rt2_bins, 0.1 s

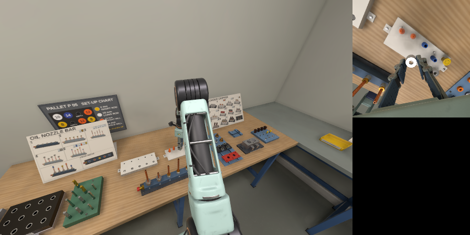R 548 -149 96, 1 0 -100, 77 -63 1, 31. Base. Camera 3 102 740, 77 -31 -55, -37 -93 0

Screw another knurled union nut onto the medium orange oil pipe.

0 117 140 138 128 128 163 255 128 128 128
